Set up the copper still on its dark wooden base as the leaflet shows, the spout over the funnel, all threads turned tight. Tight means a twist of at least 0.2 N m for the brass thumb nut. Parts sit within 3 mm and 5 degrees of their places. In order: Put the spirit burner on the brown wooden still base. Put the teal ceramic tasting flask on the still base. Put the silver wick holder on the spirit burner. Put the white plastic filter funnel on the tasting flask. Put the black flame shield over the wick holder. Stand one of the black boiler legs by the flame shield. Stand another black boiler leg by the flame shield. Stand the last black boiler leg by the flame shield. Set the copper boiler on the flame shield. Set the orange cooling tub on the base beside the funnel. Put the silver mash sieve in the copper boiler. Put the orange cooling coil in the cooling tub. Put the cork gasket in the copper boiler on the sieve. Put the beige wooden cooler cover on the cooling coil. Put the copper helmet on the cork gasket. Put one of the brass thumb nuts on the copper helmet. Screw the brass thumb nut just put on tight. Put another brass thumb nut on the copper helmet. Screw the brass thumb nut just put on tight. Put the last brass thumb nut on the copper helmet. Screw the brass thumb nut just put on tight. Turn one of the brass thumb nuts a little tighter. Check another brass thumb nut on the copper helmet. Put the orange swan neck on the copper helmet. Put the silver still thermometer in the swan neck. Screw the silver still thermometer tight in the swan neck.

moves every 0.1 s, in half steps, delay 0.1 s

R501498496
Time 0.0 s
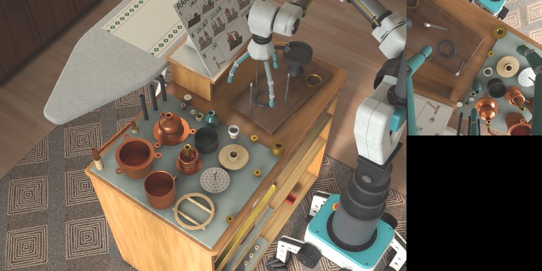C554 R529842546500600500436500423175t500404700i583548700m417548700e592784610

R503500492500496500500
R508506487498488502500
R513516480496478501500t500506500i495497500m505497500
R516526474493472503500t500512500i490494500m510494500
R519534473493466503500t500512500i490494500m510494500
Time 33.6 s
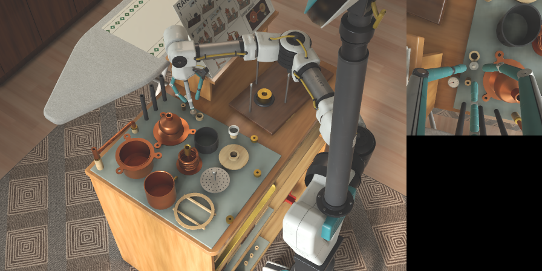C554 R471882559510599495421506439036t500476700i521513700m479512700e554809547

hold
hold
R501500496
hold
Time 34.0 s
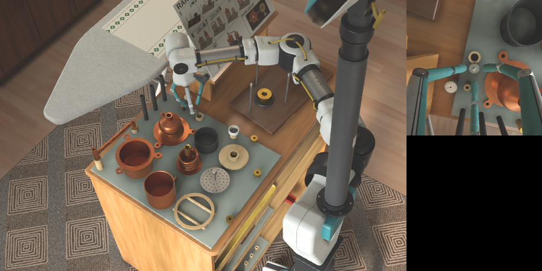C554 R471886560510599496421505439036t500476700i521513700m479512700e555810547

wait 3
R501496496
hold
hold
R501508496500502498500
R503520496501502496500
R503532496
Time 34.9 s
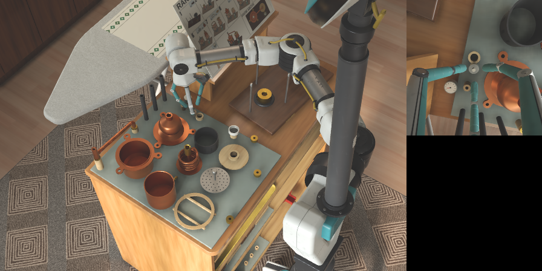C554 R471887559511599496420506440036t500476700i521513700m479512700e554810547

R505534497503500496500
R505530497
R505526497
R503518496
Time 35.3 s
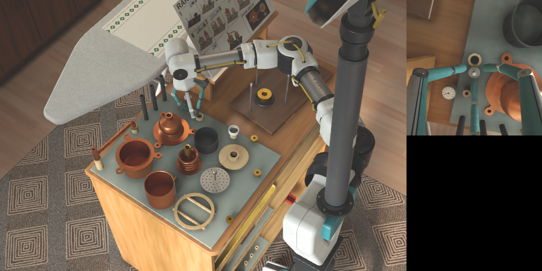C554 R471893559512599496421508440036t500476700i521513700m479512700e554813547

hold
hold
R501498496t500503500i498498500m503498500
Rt500509500i493496500m507495500
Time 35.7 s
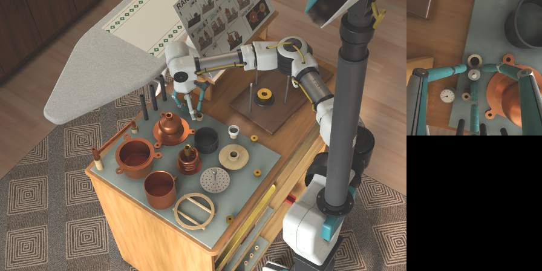C554 R472894559512599497421508440035t500476700i521512700m480512700e554814547

Rt500503500i498499500m501499500
Rt500506498i493496498m507496498
Rt500510497i488493496m513493496
Rt500512496i485491495m516491495
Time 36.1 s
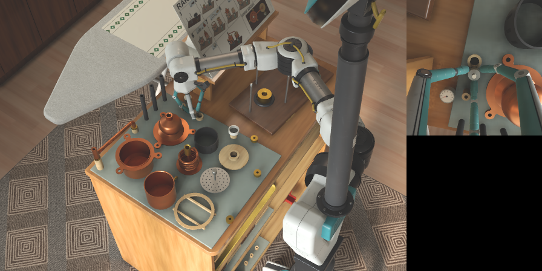C554 R472894559512599497421508440020t500484699i515508698m486508699e554814547

Rt500509498i489494497m511493496
Rm511493496
hold
Ri489493496m512493496
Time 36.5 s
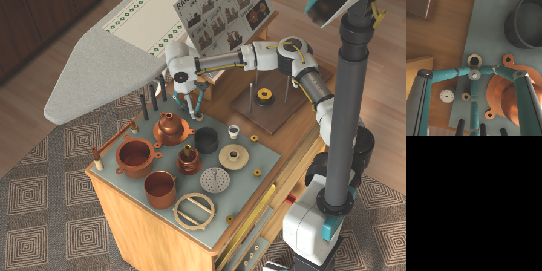C554 R472894559512599497421508440019t500484699i514508699m486508699e554814547

hold
Rt500509497m512492495
Ri488493496
R500494498i487493495m513492495
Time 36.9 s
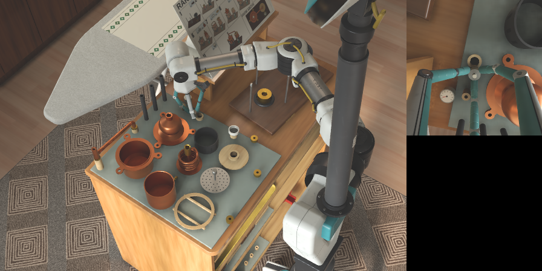C554 R472894559512599497421508440019t500484699i514508699m486508699e554814547

R500482498
R498464498
R498438498
R500412498e498460500
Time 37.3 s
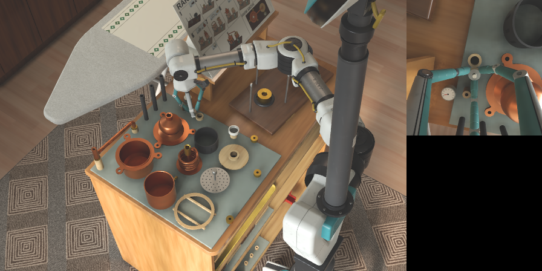C554 R471890559512599497421508440019t500484699i514508699m486508699e554812547

R506386499e502448500
R516366501500500502500e516440503
R542364505
R571374510501500504500
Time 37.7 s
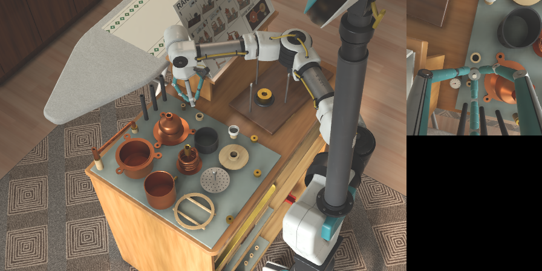C554 R473872560511599497420507440019t500484699i514508699m486508699e557803548

R601392515501500504500
R620408520501500504500
R632424522501500504500
R638436525501500504500
